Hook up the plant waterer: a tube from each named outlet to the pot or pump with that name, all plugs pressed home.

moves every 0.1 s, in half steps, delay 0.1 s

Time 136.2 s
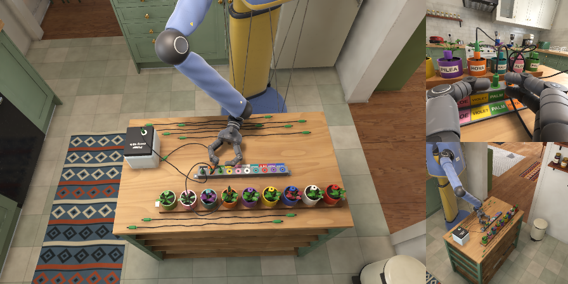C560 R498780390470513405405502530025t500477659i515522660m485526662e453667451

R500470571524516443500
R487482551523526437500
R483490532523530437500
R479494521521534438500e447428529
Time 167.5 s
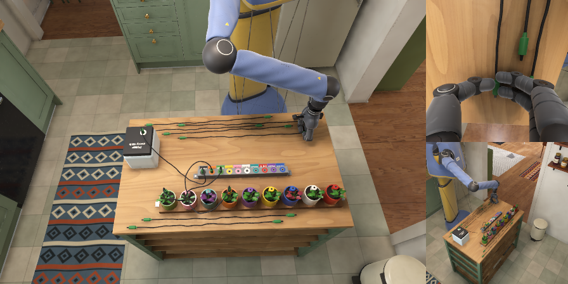C560 R598797432500600500499500600002t500485659i515507661m485512660e499671436

hold
hold
R502498502
hold
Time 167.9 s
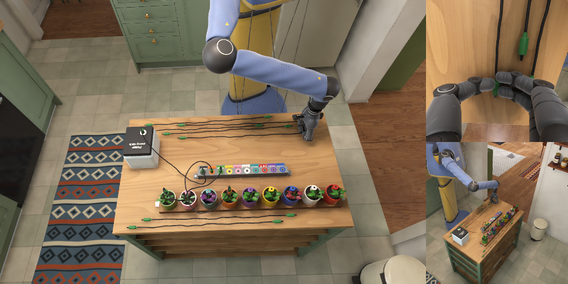C560 R598797432500600500498500600002t500485659i515507661m485512660e499671436

hold
hold
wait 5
Rt500521485i500483488m500482489
Rt500511492i500494494m500491494
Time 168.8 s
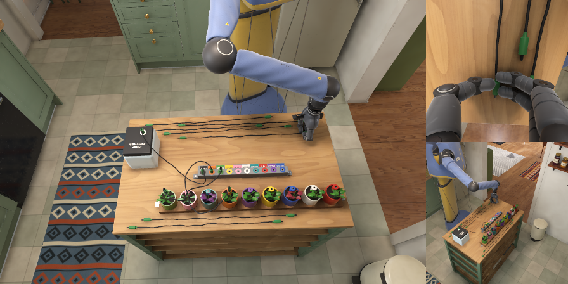C560 R598797432500600500498500600002t500485659i515507661m485512660e499671436

Rt500500498i500507499m500501499
Rt500496500i500511500m500505500
Rt500496500i500511500m500505500
R502496502t500496501i500508501m500505501
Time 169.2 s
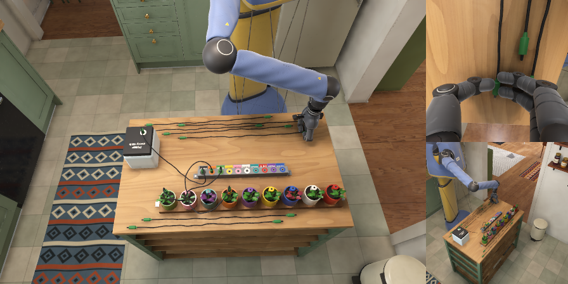C560 R598797432500600500498500600008t500484658i515513659m485515660e499671436

Rt500498500i500503500m500502500
Ri500499500
Rt500501500i500499500m500499500
R503498505t500502500
R505498505t500505500i500495500m500495500
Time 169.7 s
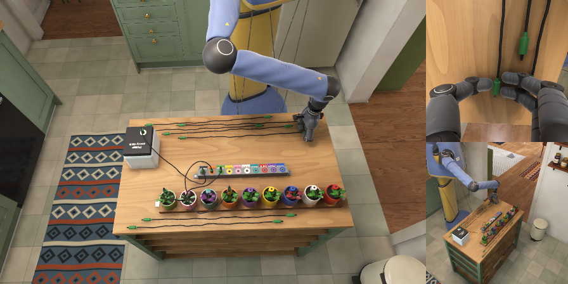C560 R598797432500600500498500600014t500481659i515517660m485518660e499671436

Rt500505500m500495500
Ri500495500m500495500
Rt500499500i500495500m500500499
Rt500498500i500495500m500500499
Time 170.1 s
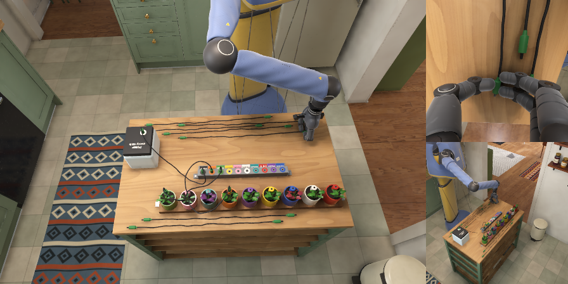C560 R599797432500600500498500600005t500485659i515513660m485514661e499671436

Ri500495500
Rt500501500i500500499m500499500
Rt500504498i500499499m500497499
Rt500505498
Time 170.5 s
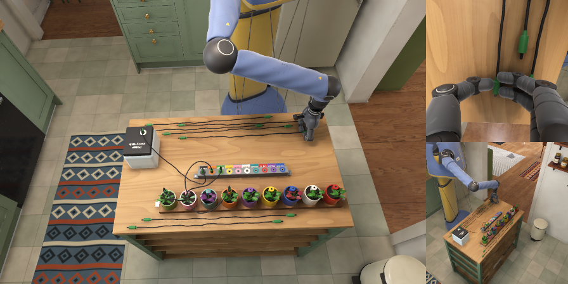C560 R599797432500600500498500600006t500483659i515510660m485514660e499671436

R502502502i500498499m500497499
hold
hold
R502498502
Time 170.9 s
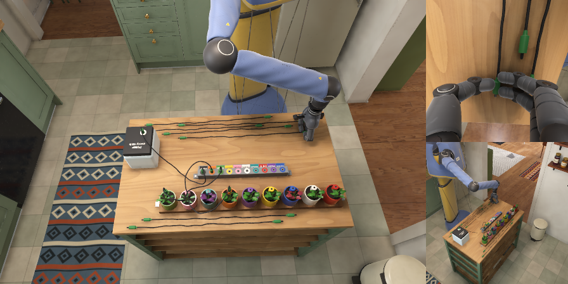C560 R599797432500600500498500600004t500485658i515510660m485514660e500671436

hold
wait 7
Rt500502499i500499499m500498499
Rt500499500i500503500m500501500
Rt500497500i500506500m500503500
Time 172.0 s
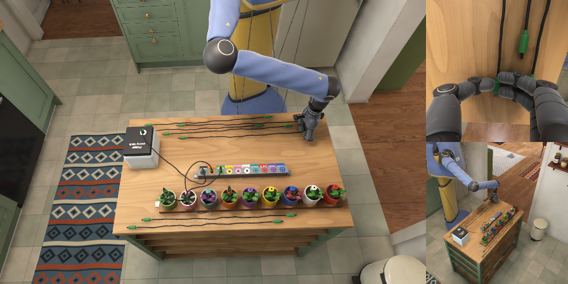C560 R599797432500600500498500600004t500485658i515511660m485514660e500671436

Rt500497500i500506500m500503500
Rt500497500m500503500
R502496502
R500496502
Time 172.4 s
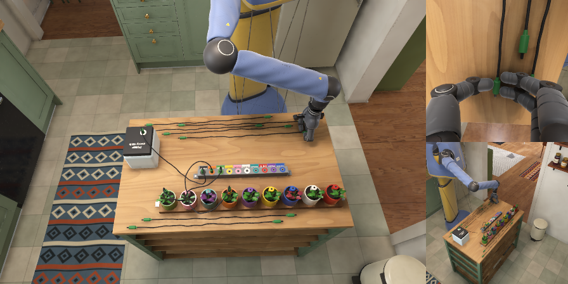C560 R599797432500600500498500600012t500482658i515516660m485517660e500671436

R495496503t500503500i500499500m500499500
Rt500506500i500495500m500495500
hold
Rt500504500i500495500m500495500
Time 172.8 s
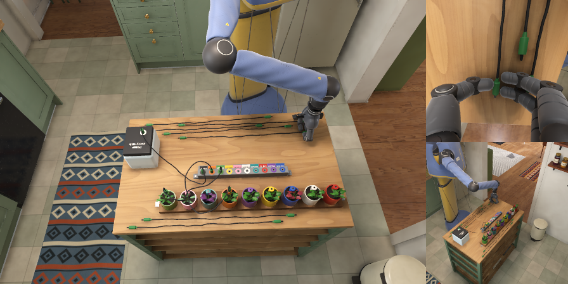C560 R598797432500600500498500600007t500485658i515514660m485515660e499671436

Rt500498500i500495500m500501500
Ri500495500m500501500
Ri500495500
Ri500495500
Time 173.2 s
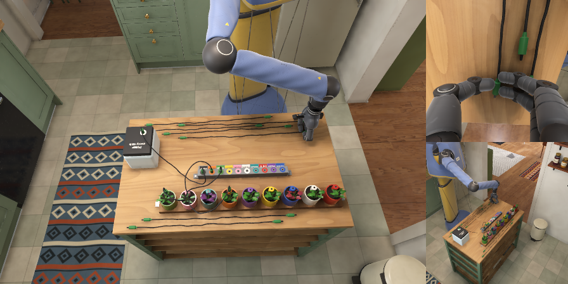C560 R598797432500600500498500600006t500484659i515510660m485515660e499671436

Ri500495500
Ri500494500
Rt500504498i500498498m500497498
R500500502t500505498
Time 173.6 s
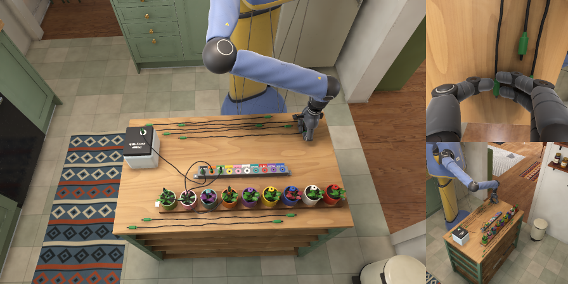C560 R598797432500600500498500600005t500483659i515506661m485515660e499671436

R500502502i500498497
R502502502m500497499
hold
Ri500497499
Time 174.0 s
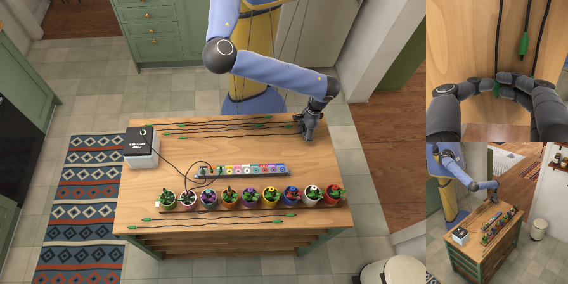C560 R598797432500600500498500600004t500484658i515507660m485515660e499671436

hold
hold
R501486504498500498500
R501464506495498493500
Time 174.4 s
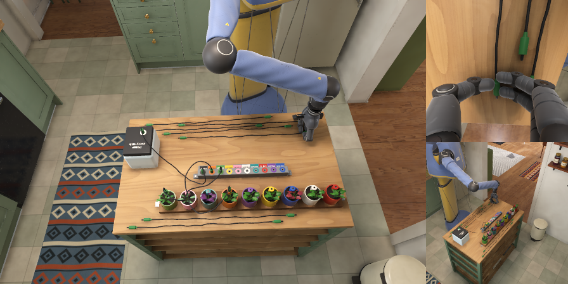C560 R598797432500600500498500600004t500484658i515507660m485515660e498671436

R492438499485490490500
R478422487477476489500t500504498i500496498m500496499
R458424472467464493500t500505498
R439440459458456498500i500495497
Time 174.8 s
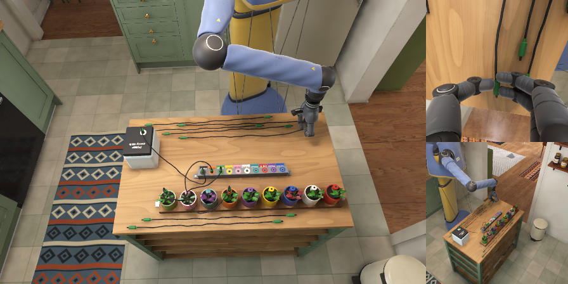C560 R593782428509598484482517597004t500484658i515507661m485514660e484662437

R425452447451452505500t500506497m500495498e404458523
R417462444450456513500i500494497
R413464443451464519500t500507496m500494497
R411468445452472524500i500493496
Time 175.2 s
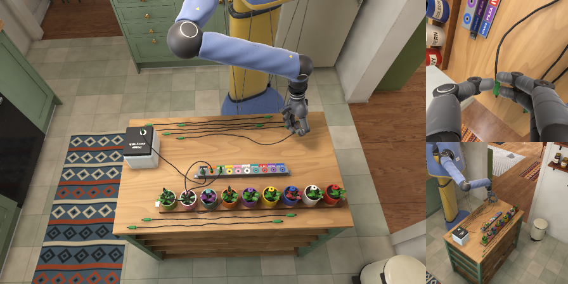C560 R578774416512589456454544577003t500485659i515507661m485514660e465655442

R408470449452480527500t500508496m500493497
R404472452453486530500e448490525
R403474456453494532500t500509495i500492495m500493496e463494517
R401478460451500533500m500492496
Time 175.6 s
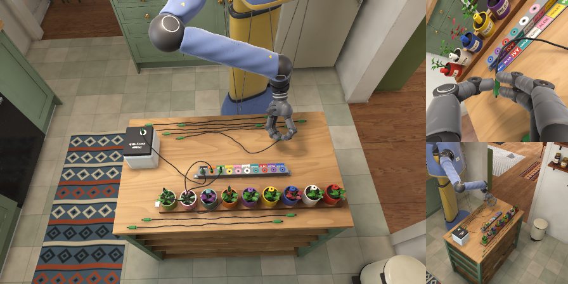C560 R557767404503571430434554552003t500485659i515507661m485514660e454653447

R398480463449504535500t500510495i500491495
R398482467448508537500t500510494m500491496
R400490468455506544500t500511494
R398504467464504552500i500490494m500490495
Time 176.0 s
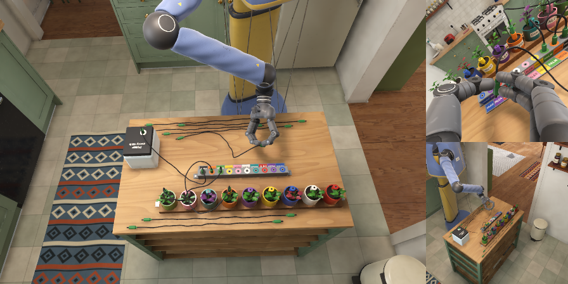C560 R533762395486540409420550534002t500485659i515507661m485514660e452656449

R400520462472504557500t500512493
R407538459481504562500i500489494
R423548457486506557500t500513492m500489494
R445554462490506545500i500489493
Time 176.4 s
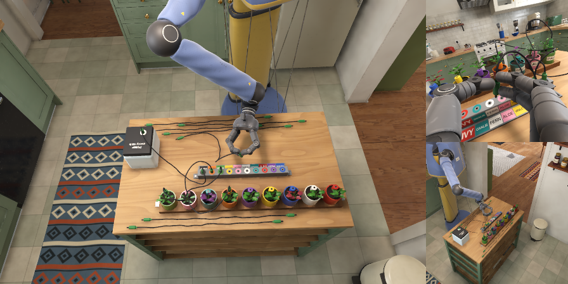C560 R512767385473514405406517529002t500485659i515506661m485514660e455666449

R468548471494506529500t500514492i500488493m500488494
R485536480496506516500t500515491
R495520489497504508500
R500508498t500516490i500487492m500487493
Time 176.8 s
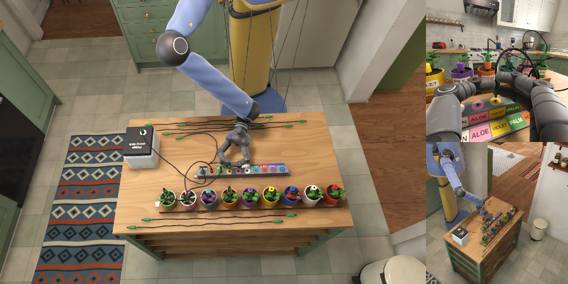C560 R505777379467503406405500533002t500485659i515506661m485514661e460674449

hold
hold
Rt500517489i500486491m500485492
hold
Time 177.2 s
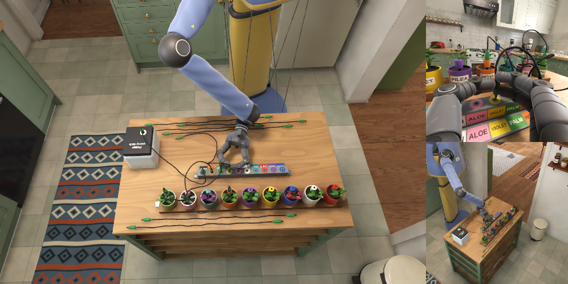C560 R505777379467503406406500533002t500485660i515506661m485514661e460675449

Rt500518488i500485491
hold
R504500503496500499500t500519487i500485490m500484491
R504504503
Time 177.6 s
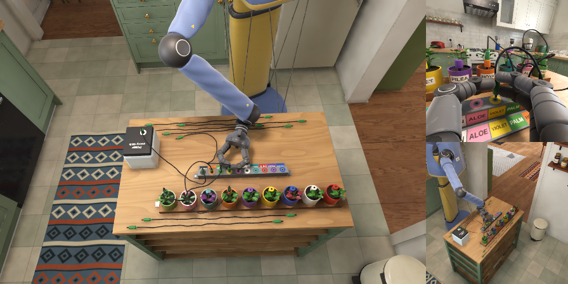C560 R505777379467503406406500533001t500485660i515505661m485513661e461675449

R504506503
R502506502t500521486i500484489m500483490
R501508504
R503506505t500521485i500483489m500482490
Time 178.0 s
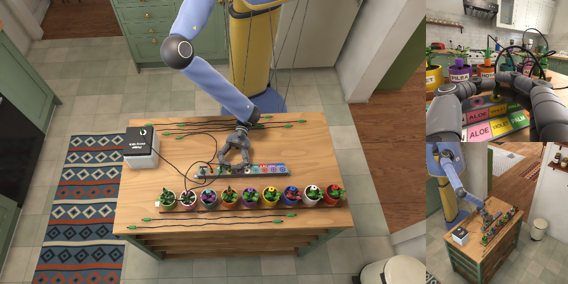C560 R505780379467501406406501533001t500486660i515505661m485514661e462676449

hold
Rt500522484i500482488m500481489
hold
Rt500523483i500482488m500480488
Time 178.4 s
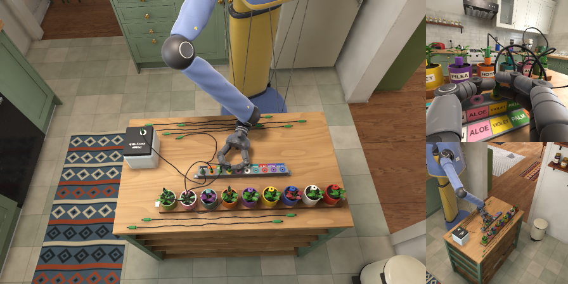C560 R505780379467502406406501533001t500486660i515505661m485514661e463677448

hold
Rt500524482i500481487m500479487
hold
hold
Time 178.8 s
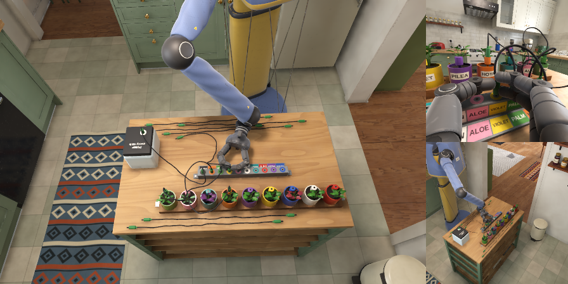C560 R505780379467502406406501533000t500486660i515505661m485514661e463677448

Rt500525481i500480487m500478487
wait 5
R502500502
R502512500
R502522500
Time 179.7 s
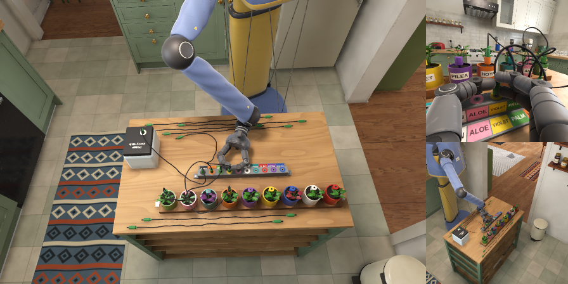C560 R505780378467501406406501533000t500486661i515504661m485514661e463677448

R502526502
R501528504
R498524500
R498522500
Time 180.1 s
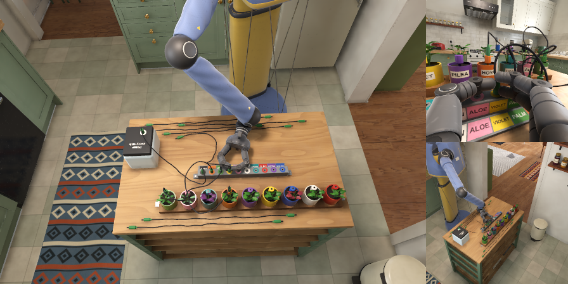C560 R505782379467500405405501533000t500486660i515504661m485514662e465678448

R500512500
R500502500
R500500500t500526480i500480486m500477486
hold
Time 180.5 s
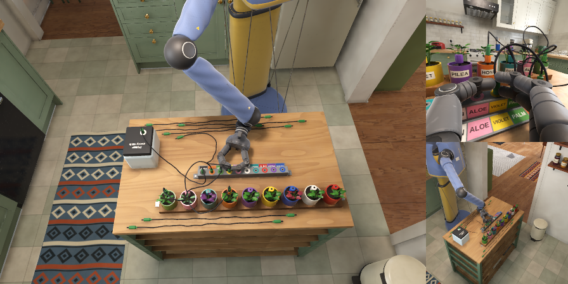C560 R505782379467501405405500533000t500486660i515504661m485514662e464678448

hold
R501494504500500500500
hold
hold
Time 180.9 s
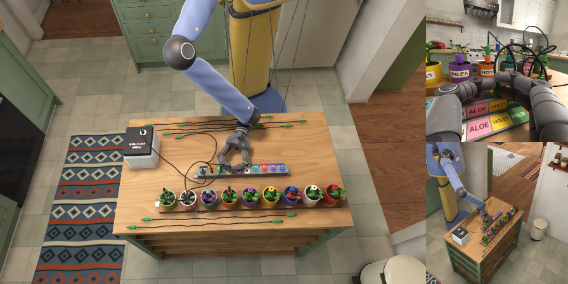C560 R505782379468501405405500532000t500486661i515504661m485513662e463678448

hold
R501494504
hold
hold
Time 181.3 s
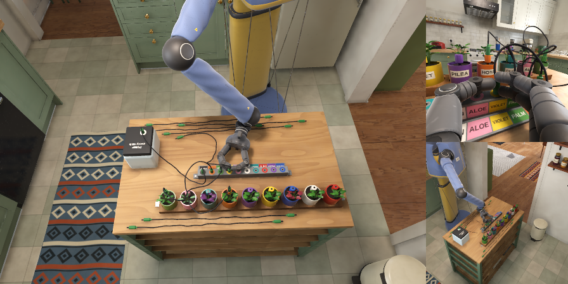C560 R505782379467501405405500533000t500486661i515504661m485513662e463678449

hold
hold
R502496502t500523482i500483488m500480487
R500500500t500511491i500496494m500491492
R500500498t500496496i500512498m500504497
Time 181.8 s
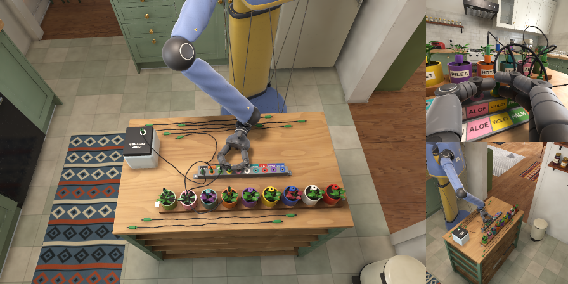C560 R505782379467501405405500533000t500486661i515504661m485513662e463678448

R500500500500502500500t500491498i500517499m500509498
Rt500489500i500517500m500510500
R501500504t500491501i500511501m500509501
Rt500497501i500504501m500507501
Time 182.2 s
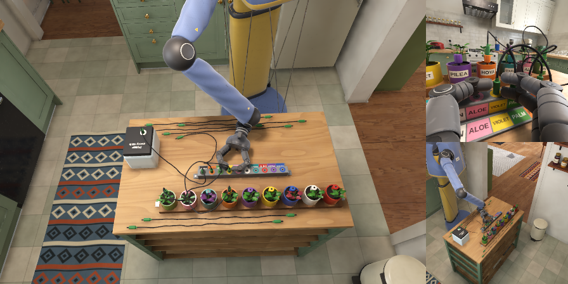C560 R505782378467501406406501533021t500477659i515521660m485520659e463678449

hold
Rt500501500i500499500
hold
Rm500501501
hold
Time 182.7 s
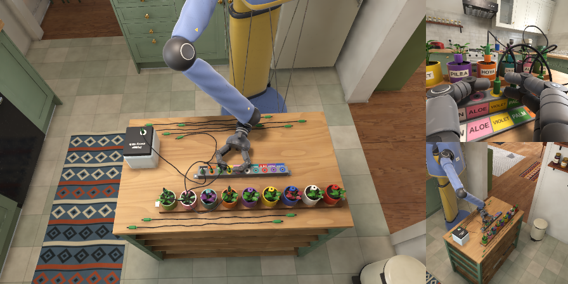C560 R505782379467501406406500533024t500476659i515522660m485524660e463678449

Rm500500501
Rm500499500
hold
Rm500499500
hold
R502496502501500504500t500501499i500499499
R502496500506498515500t500506497i500495498m500495498
R502494500509498523500t500511495i500491496m500491496
R502492500508500527500t500513494i500488495m500489495
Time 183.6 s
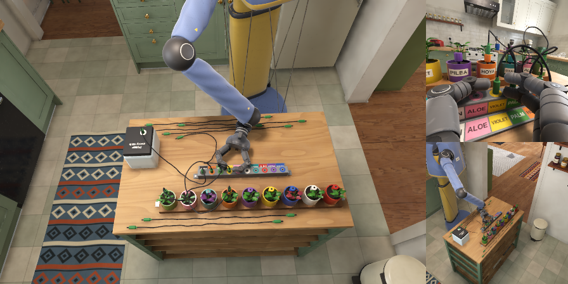C560 R505782378467502406406492532019t500479657i515520659m485521659e463678449

R500494500508500527500t500509496i500491497
R500494500508500527500t500493504i500506503m500505503
R500492500505500521500t500491505i500508504m500506504
R498496500503500510500t500491505i500509504m500507504
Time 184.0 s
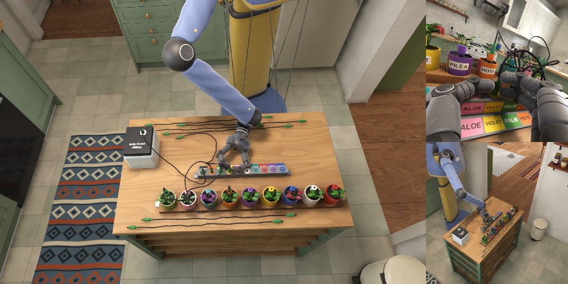C560 R505781378467502406409472531011t500483657i515516658m485516658e462680450

Rt500493503i500504502m500503502
R502502502t500505501i500495500m500496500
Rt500508499
Ri500494499m500494499
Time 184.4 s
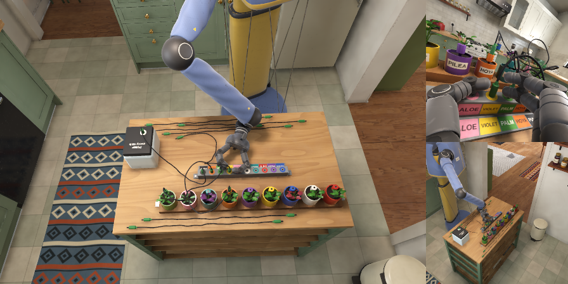C560 R505781378467503406409471531019t500478660i515520661m485519660e462679449

Rt500505499i500494500m500495500
Rt500500499i500494500m500495500
Rt500498499m500495500
Ri500494499m500495500
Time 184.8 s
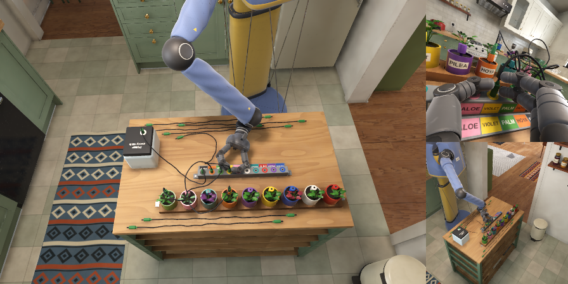C560 R505781378467503406409471531008t500483659i515514661m485513660e462679450

Ri500493499m500499500
Rm500501500
Ri500494499
Rt500505498i500496497m500496498
